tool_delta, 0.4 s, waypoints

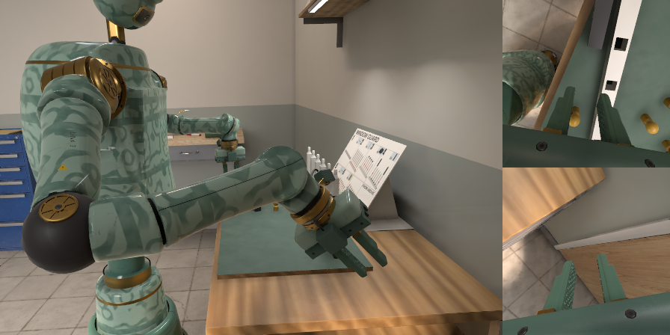R 182 287 512, 68 73 4, 71 -64 -28, 28. L -88 358 1314, 2 100 0, 96 -2 26, 29. Base. Camera 455, -1 23 97, 100 3 0

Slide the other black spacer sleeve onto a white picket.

R500500500500500500500 L536496517502501497500 B500500500
